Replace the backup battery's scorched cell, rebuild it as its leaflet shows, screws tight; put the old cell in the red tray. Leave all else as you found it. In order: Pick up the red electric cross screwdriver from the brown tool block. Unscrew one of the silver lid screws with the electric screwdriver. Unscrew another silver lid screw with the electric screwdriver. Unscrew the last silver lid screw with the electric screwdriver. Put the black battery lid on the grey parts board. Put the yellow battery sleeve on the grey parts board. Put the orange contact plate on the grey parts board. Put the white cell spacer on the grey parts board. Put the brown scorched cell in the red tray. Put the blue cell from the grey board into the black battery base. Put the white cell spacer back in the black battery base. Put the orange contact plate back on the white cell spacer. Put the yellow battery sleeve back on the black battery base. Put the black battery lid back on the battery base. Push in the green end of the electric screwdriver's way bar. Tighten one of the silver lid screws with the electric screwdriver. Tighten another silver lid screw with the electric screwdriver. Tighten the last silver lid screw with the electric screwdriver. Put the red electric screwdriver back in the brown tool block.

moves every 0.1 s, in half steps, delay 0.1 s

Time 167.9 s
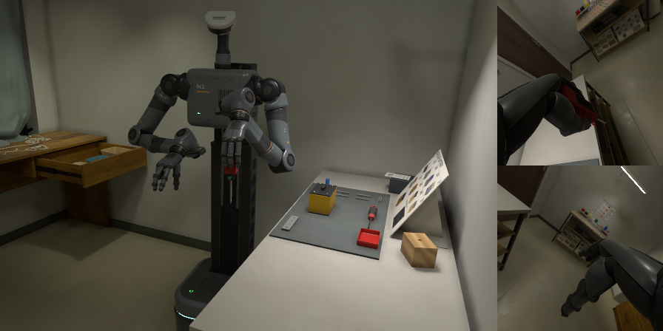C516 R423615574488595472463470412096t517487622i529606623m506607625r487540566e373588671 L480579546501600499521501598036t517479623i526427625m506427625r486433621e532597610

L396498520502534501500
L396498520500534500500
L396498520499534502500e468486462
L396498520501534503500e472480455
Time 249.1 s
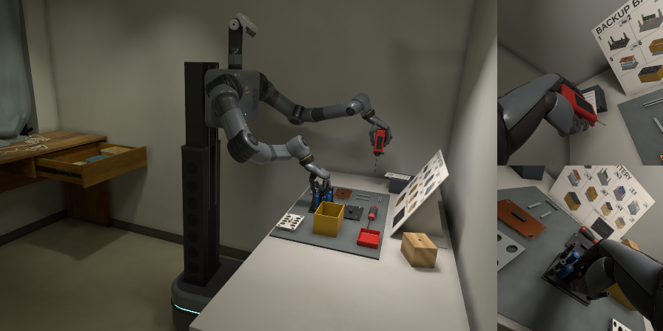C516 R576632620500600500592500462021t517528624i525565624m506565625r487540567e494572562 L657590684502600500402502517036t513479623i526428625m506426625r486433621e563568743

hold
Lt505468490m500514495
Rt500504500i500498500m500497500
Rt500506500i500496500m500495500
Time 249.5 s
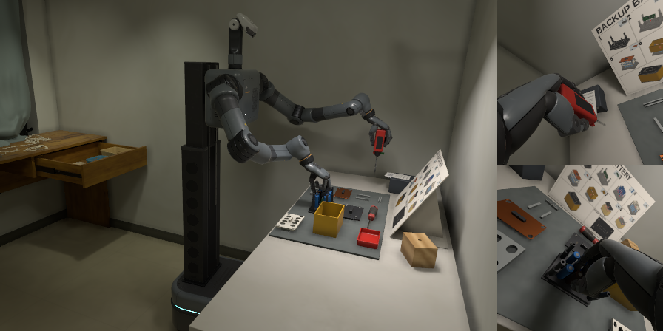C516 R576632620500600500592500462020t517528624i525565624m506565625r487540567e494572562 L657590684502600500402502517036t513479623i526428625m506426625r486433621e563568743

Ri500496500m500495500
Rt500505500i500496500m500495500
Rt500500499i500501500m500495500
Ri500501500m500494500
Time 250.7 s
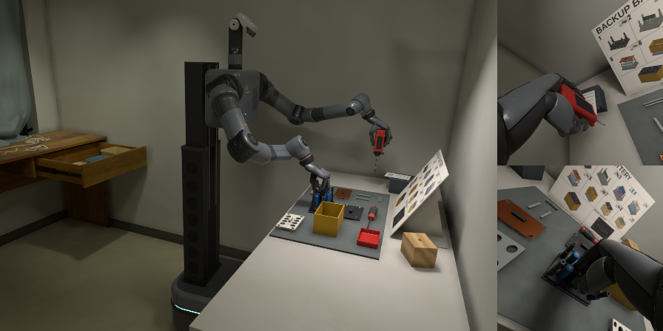C516 R576632620500600500592500462009t516535623i525563625m506557624r487540561e493572562 L657590684502600500402502517036t512479623i526428625m506426625r486433621e563568743

hold
Rr500501498
Rt502512496r500501498
R500498500i499491497
R500492500r500501499
R500484500t502512496
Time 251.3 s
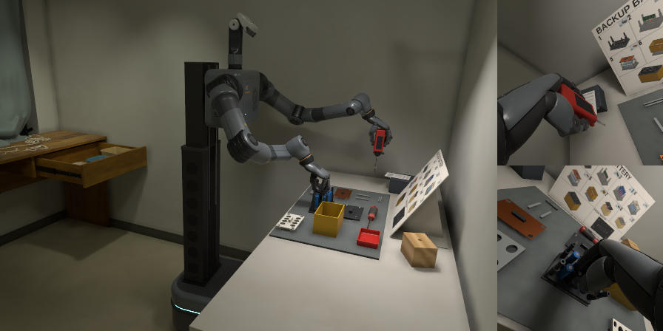C516 R576632620500600500592501462008t517535623i525563625m506557624r487541557e493572562 L657590684502600500402502517036t512479623i526428625m506426625r486433621e563568743

R498478499t502513496m500496498r500502499
R498472499i499490497e507488494
R500448500e511480489
R501424498e511476487
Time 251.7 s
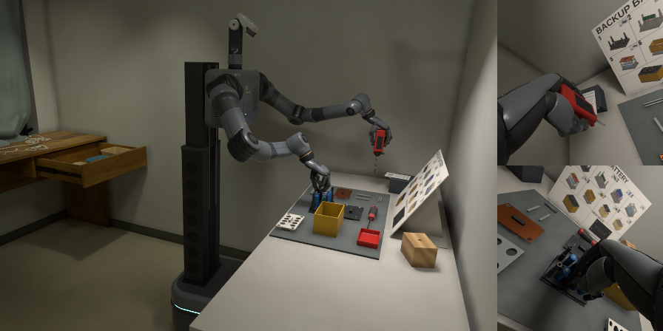C516 R576627620500600500592500462008t517535623i525563625m506557624r486543556e494570560 L657590684502600500402502517036t512479623i526428625m506426625r486433621e563568743

R505420487500502500500t503514495i499489497e508472484
R512432470m500496498e503468482
R522460442500504500500e492466477 Lt507468490
R533488414500506500500
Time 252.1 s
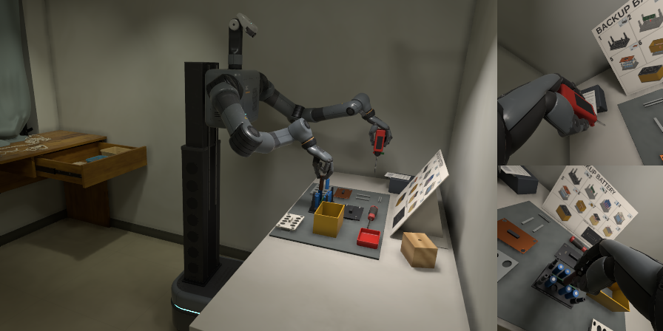C516 R577613618500600501592500461008t517535623i525563625m506557624r486543556e495564557 L657590684502600500402502517036t512479623i526428625m506426625r486433621e563568743

R538498401500508500500
R540500402500508500500
R540500404498508499500
R540498404498508499500e492474486
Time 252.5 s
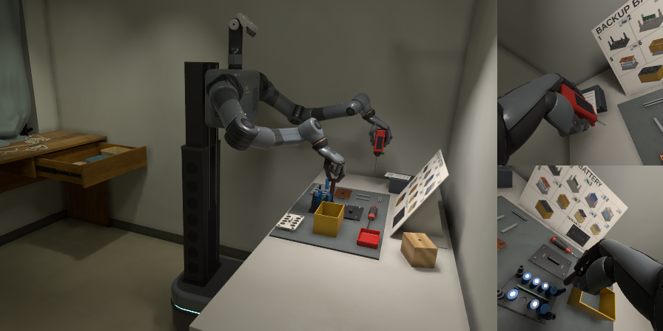C516 R584610600500600501590501456008t517536623i525564625m506557624r486543556e491558552 L657590684502600500402502517036t513479623i526428625m506426625r486433621e563568743

R538498403498508499500e496474488
R538500401501508498500e499480491
R538502401501508498500
R540498404498506499500
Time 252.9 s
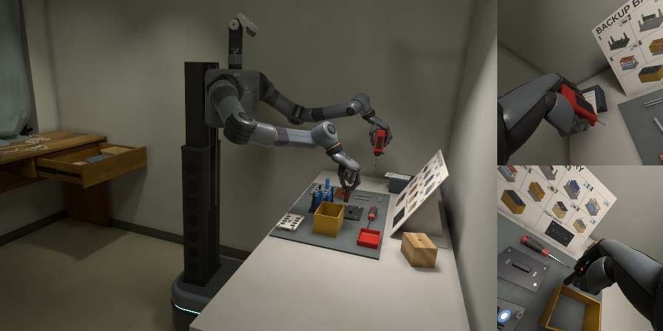C516 R595610575500600500587501450008t517536623i525564625m506557623r486543556e490553549 L657590684502600500402502517036t513479623i526428625m506426625r486433621e563568743

R538498403498506499500
R537502405500508500500
R535516415500508500500
R528534429498506499500
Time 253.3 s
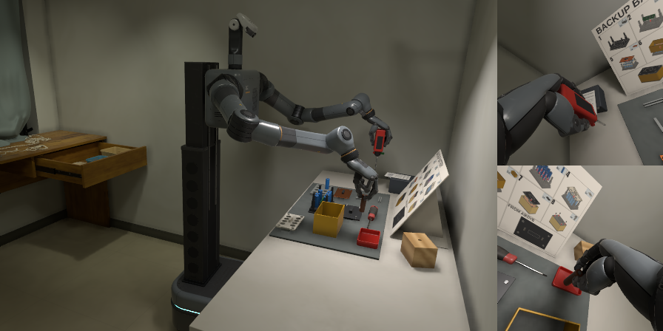C516 R603610554499600501584501446008t517536623i525564625m506557623r486543556e494551550 L657590684502600500402502517036t513479623i526428625m506426625r486433621e563568743

R516566459
R502586488t502513496i499488496m500497499e512532520
R497562503
R499520504499500497500
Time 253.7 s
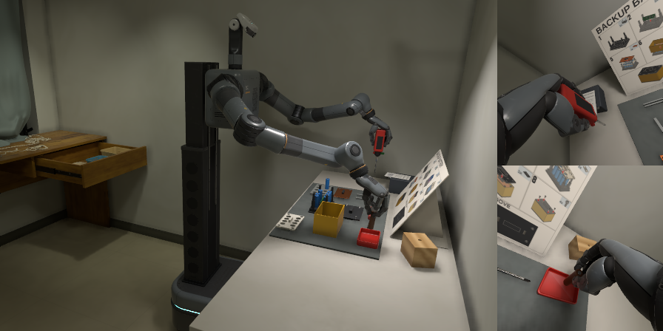C516 R608623544499600500583501444008t517536623i525564625m506557623r486543556e498556554 L657590684502600500402502517036t513479623i526428625m506426625r486433621e563568743

Lt505468490
hold
hold
hold
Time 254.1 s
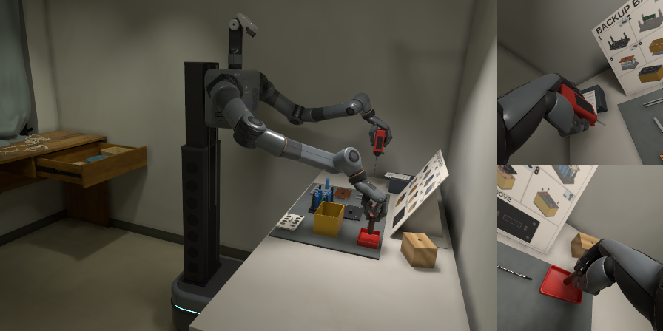C516 R608626544500600500583500444008t517535623i525563625m506557624r486543556e498557554 L657590684502600500402502517036t513479623i526428625m506426625r486433621e563568743

R498502499
R496506499
R494508498
R494508498
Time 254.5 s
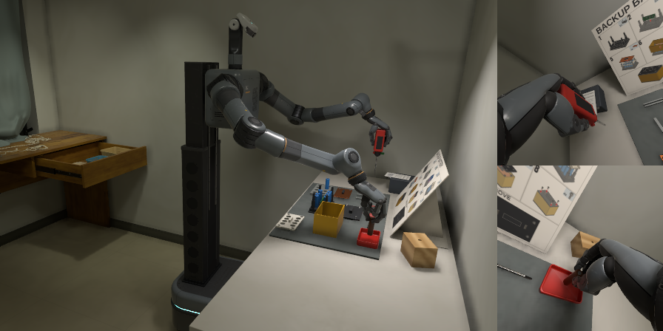C516 R607627544500600500583500444008t517535623i525563625m506557624r486543556e498557554 L657590684502600500402502517036t513479623i526428625m506426625r486433621e563568743

R494508498
R494508498
R496508499
R496508499
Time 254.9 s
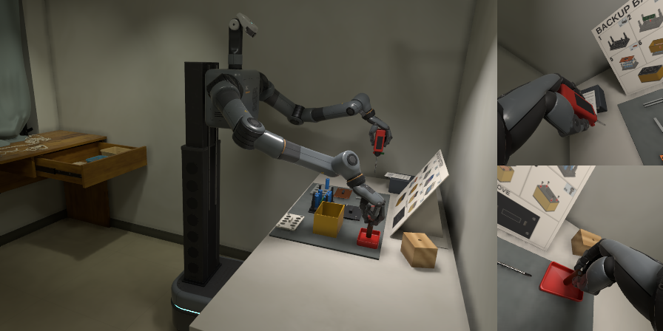C516 R606629543500600500583500444008t517535623i525563625m506557624r486543556e498558554 L657590684502600500402502517036t513479623i526428625m506426625r486433621e563568743

R498510499
R498510499
R498510499
R500508500
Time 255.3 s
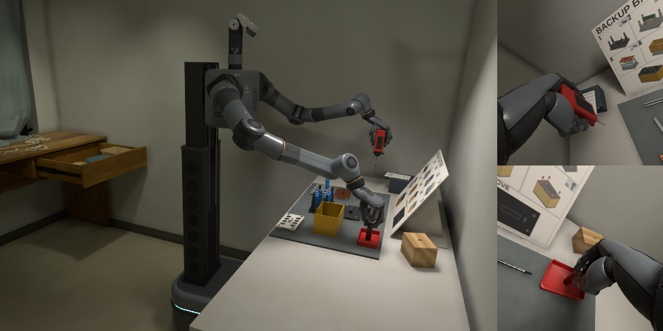C516 R606631543500600500583500444008t517535623i525563625m506557624r486543556e498559555 L657590684502600500402502517036t513479623i526428625m506426625r486433621e563568743

R499508502i499487496m500498500
R497498501
hold
hold
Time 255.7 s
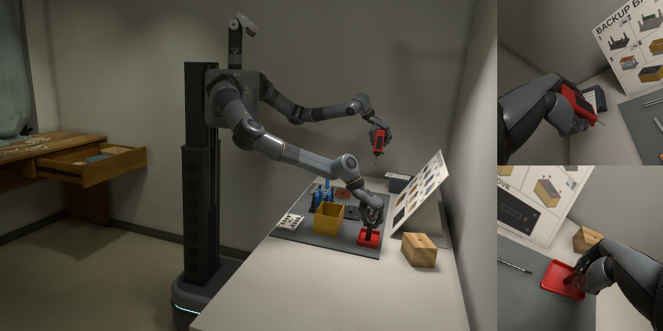C516 R606631543500600500583500444008t517535623i525563625m506557624r486543556e498559555 L656590684502600500402502517036t513479623i526428625m506426625r486433621e563568743

R500500500
hold
hold
Rt501508498i499492498m500499500
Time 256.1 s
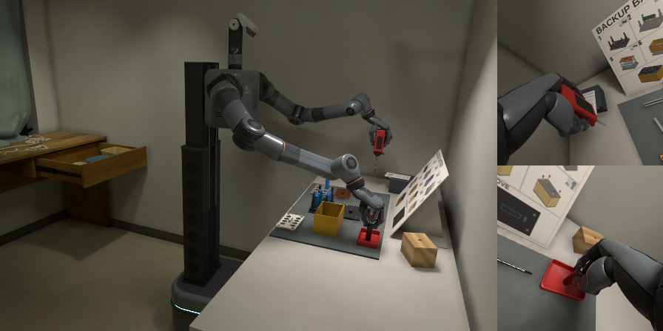C516 R606632543500600500583500444008t517535623i525563625m506556624r486543556e498559555 L657590684502600500402502517036t513479623i526428625m506426625r486433621e563568743

Rt500501500i500499500m500499500
Rt500499500i500501500m500501500
Rt500499500i500502500m500502500
Rt500498500i500502500m500503500
Rt500498500i500502500m500503500
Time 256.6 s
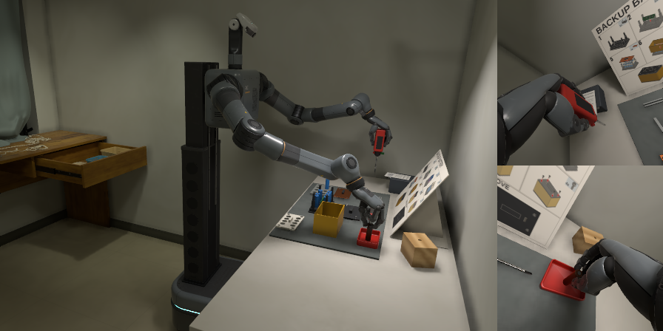C516 R606632543500600500583500444012t517533624i525565625m506558624r486543556e498559555 L657590684502600500402502517036t513479623i526428625m506426625r486433621e563568743

Rt500496500i500503500m500507500r500499503
Ri500501499r500499505
Rt500497500i500499499r500499505
Rr500499505
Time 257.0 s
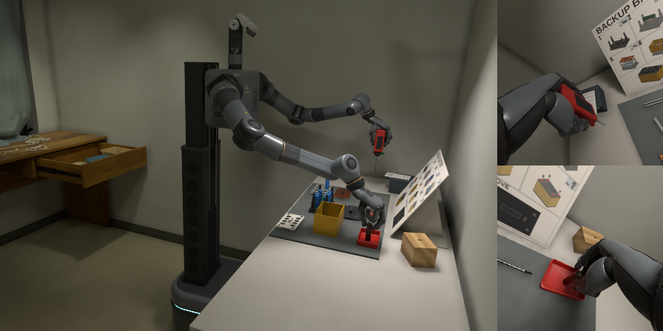C516 R606632543500600500583500444020t516529624i525567625m506564624r487542560e498559555 L657590684502600500402502517036t513479623i526428625m506426625r486433621e563568743

R500494500r500499505
R500484500r500499504
R498468506r500499503
R497446525500498500500
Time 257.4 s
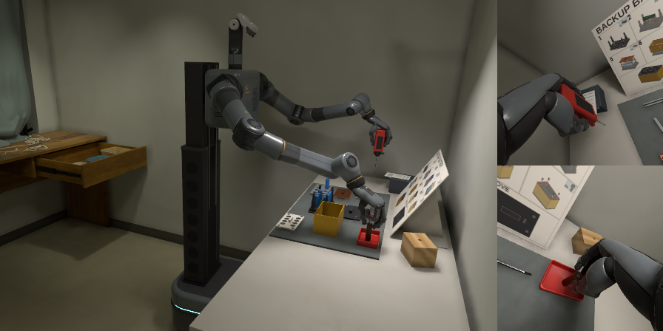C516 R606629543500600500583500444021t516528624i525566624m506565624r487541565e498559555 L657590684502600500402502517036t513479623i526428625m506426625r486433621e563568743

R495442547500496500500
R492464576500494500500
R491490595500492500500
R492500604502492501500e508510507
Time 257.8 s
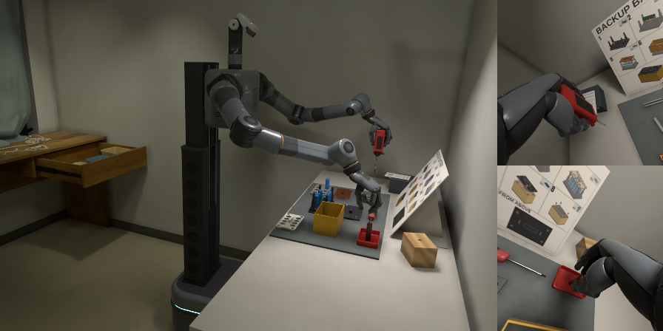C516 R605620556500600500585499447021t516528624i525566624m506565624r487540566e495556553 L656590684502600500402502517036t513479623i526428625m506426625r486433621e563568743

R491500606502492501500e512510509
R492498604500492500500e514516514
R489500605500492500500e518520520 Lt504468490
R490498603500492500500
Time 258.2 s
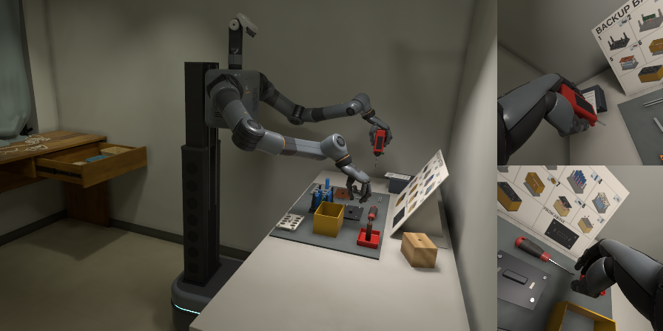C516 R603621577500600500587500451021t516528624i525566624m506565624r487540566e497559555 L657590684502600500402502517036t513479623i526428625m506426625r486433621e563568743

R490500603500490500500
R489500605502490501500
R489498605502492501500e531520529
R492498602500492500500e536516533
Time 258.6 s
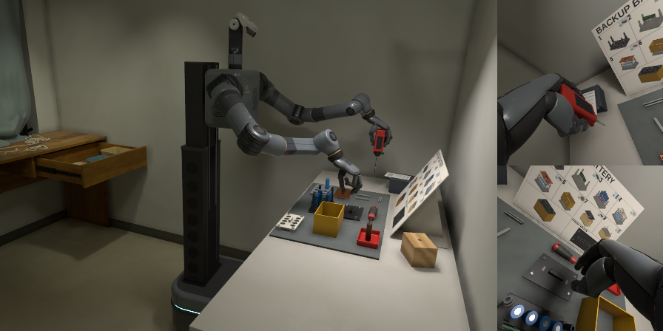C516 R601621600500600500590500457021t516528624i525566624m506565624r487540566e502565561 L657590684502600500402502517036t512479623i526428625m506426625r486433621e563568743

R492498604500492500500e536518540
R490498603500492500500e535520543
R489500605500492500500e536520546
R490498603500492500500e536516551
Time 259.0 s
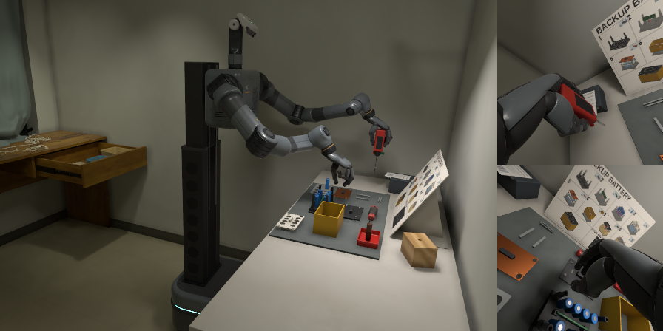C516 R599621625500600500593500463021t516528624i525566624m506565624r487540566e509569569 L657590684502600500402502517036t512479623i526428625m506425625r486433621e563568743

R490498603500492500500e537514555
R490498603500492500500
R490500603502490501500
R490498603502490501500 Lt507468490
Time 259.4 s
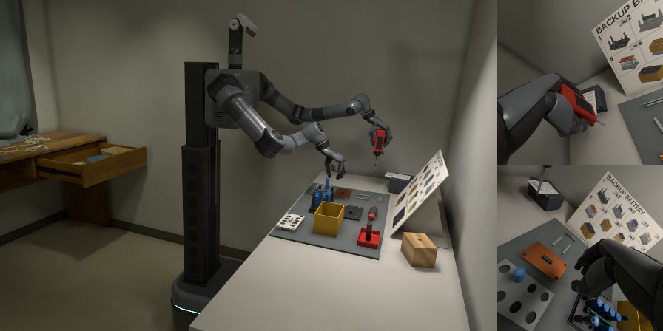C516 R597621648500600500595500469021t516528624i525566624m506565624r487540566e517572581 L657590684502600500402502517036t512479623i526428625m506425625r486433621e563568743

R491504600500492500500e530504565
R492518587501494498500e525504561
R494526566501496498500
R496516533
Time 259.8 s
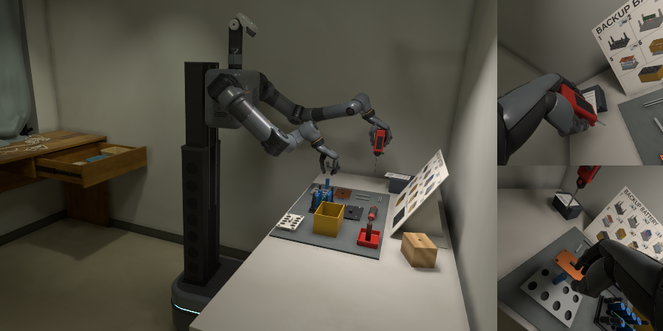C516 R595624669500600500597500474021t516528624i525566624m506565624r487540566e524574595 L657590684502600500402502517036t513479623i526428625m506426625r486433621e563568743

R497504507500498500500
hold
hold
hold
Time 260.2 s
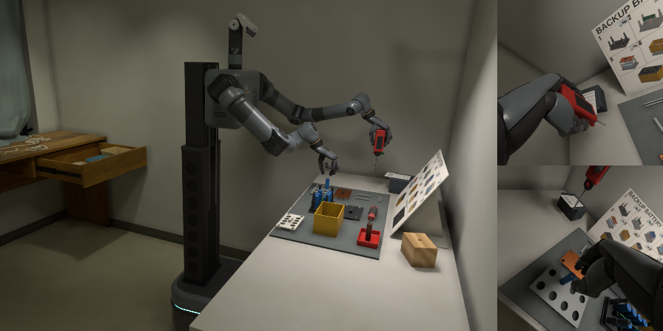C516 R595625671500600500597500475021t516528624i525566624m506565624r487540566e524575599 L657590684502600500402502517036t513479623i526428625m506426625r486433621e563568743

hold
R502518501
R504534501
R501532503
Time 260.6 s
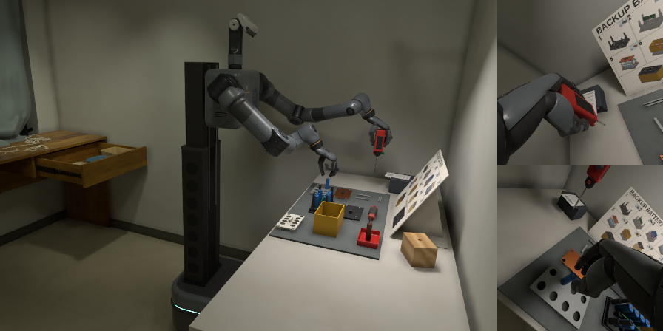C516 R595628671500600500597500475021t516528624i525566624m506565624r487540566e524575599 L657590684502600500402502517036t513479623i526428625m506426625r486433621e563568743

R499522502
R500518500
R500516500
hold
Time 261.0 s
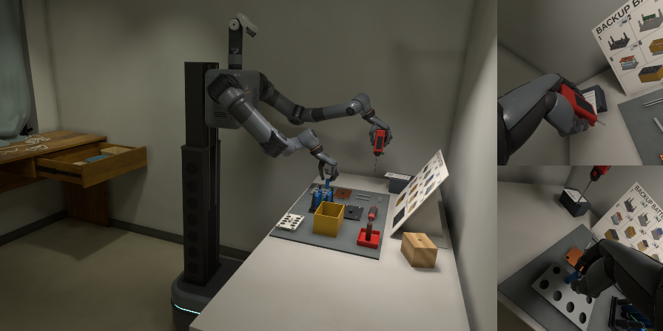C516 R596633671500600500597500475021t516528624i525566624m506565624r487540566e523576601 L657590684502600500402502517036t513479623i526428625m506426625r486433621e563568743

R498502499
R498500499
hold
Rt500503500i500498500m500497500
Rt500505500i500496500m500495500
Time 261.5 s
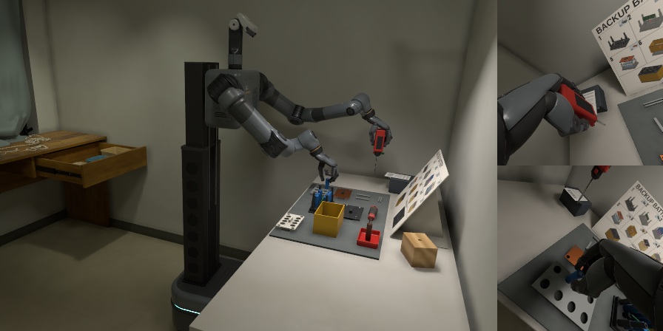C516 R595634672500600500597500475021t516528624i525566624m506565624r487540566e523577601 L657590684502600500402502517036t513479623i526428625m506426625r486433621e563568743

Rt500505500i500496500
Rt500505500i500495500m500495500
Rt501500500i500497500m500495500
Rt501503499i500499499m500499499
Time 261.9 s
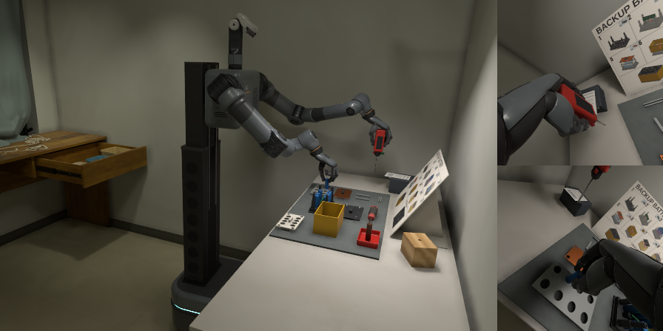C516 R595634672500600500597500475013t516532624i525563625m506561625r487540566e523577601 L657590684502600500402502517036t513479623i526428625m506426625r486433621e563568743

Rt501509497i500497499m500498498r500500499
Rt501516495i500494498m500496497r500500497
Rt501516495i499492498m500494498
Rm500494497r500500497
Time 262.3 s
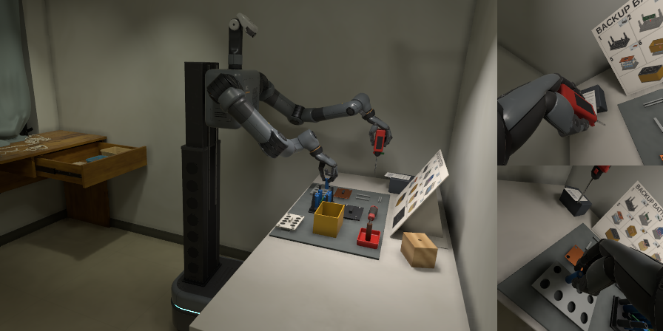C516 R596634672500600500597500475010t517534623i525562625m506560624r487540565e523577601 L657590684502600500402502517036t513479623i526428625m506426625r486433621e563568743

Ri499491497m500493497r500500497
hold
Rr500500497
hold
